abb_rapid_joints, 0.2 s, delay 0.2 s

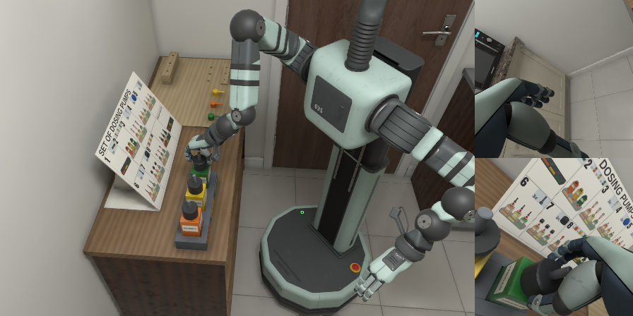R joints 133 -4 28 114 54 -7 64, 473 -189 150, -1 -1 -100, 55 -84 0, 51, tips 12 7 104, 20 71 105, 5 70 105, -9 34 53. L joints 128 112 77 133 80 8 -73, 341 420 192, 1 1 -100, -100 5 -1, 81, tips 13 10 103, 18 -89 104, 3 -89 105, -11 -90 102. Torso joints 776. Base. Camera 849 584 1067, -38 -57 -73, -83 56 0
T_ROB_R: MoveAbsJ [133.0,-4.4,28.2,114.4,54.2,-6.5,64.5], vmax, fine, tool0;
T_ROB_R: g_MoveTo 50.8;
T_ROB_R: Set_thumb [11.7,7.3,104.4];
T_ROB_R: Set_index [20.3,71.4,105.3];
T_ROB_R: Set_middle [5.4,70.0,105.5];
T_ROB_R: Set_ring [-8.6,33.8,52.8];
T_ROB_L: MoveAbsJ [127.8,112.4,76.6,132.8,79.9,7.6,-73.1], vmax, fine, tool0;
T_ROB_L: g_MoveTo 80.6;
T_ROB_L: Set_thumb [12.6,10.3,103.3];
T_ROB_L: Set_index [17.7,-89.0,104.3];
T_ROB_L: Set_middle [3.3,-89.5,105.3];
T_ROB_L: Set_ring [-10.6,-90.1,102.1];
Set_torso [776.4];
Set_base [0.0,0.0,0.0];

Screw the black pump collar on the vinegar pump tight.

T_ROB_R: MoveAbsJ [139.5,8.8,16.7,127.4,26.2,22.3,13.2], vmax, fine, tool0;
T_ROB_R: g_MoveTo 55.3;
T_ROB_R: Set_thumb [12.8,4.8,104.4];
T_ROB_R: Set_index [20.2,73.5,105.3];
T_ROB_R: Set_middle [5.3,73.3,105.4];
T_ROB_R: Set_ring [-8.6,33.8,54.9];
T_ROB_L: MoveAbsJ [127.8,112.4,76.6,132.7,79.8,7.7,-73.2], vmax, fine, tool0;
Set_base [0.0,-0.1,0.0];
